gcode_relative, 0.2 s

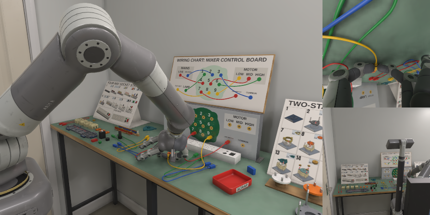R 622 -40 10, 27 49 -83, -73 67 16, 5, tips 0 -16 158, 30 120 161, 0 12 160, -30 117 163. Base. Camera 47 -651 416, 65 73 -22, 75 -66 -1

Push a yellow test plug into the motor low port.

G91 G1 X-0.7 Y-0.8 Z0.2 A0.0 B0.0 C0.0 S0.0
M100 (thumb) 0.0 1.1 -0.3
M100 (index) 0.0 -6.0 3.4
M100 (middle) 0.0 -1.8 -0.7
M100 (ring) 0.0 -1.8 1.6
